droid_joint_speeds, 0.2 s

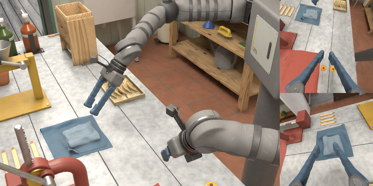R joints 90 16 -96 76 -133 58 37, 738 43 991, 60 32 -74, 38 -92 -9, 49. L joints 68 80 -65 104 -87 81 -74, 501 350 1020, 21 -58 -79, -94 -34 0, 18. Camera 640 1046 1701, -7 -83 -55, -99 10 -3

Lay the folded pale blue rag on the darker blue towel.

[0.27, 0.31, -0.10, 0.81, -0.27, 0.44, 0.33, 0.60, 0.00, 0.00, 0.00, 0.00, 0.00, 0.00, 0.00, 0.86]
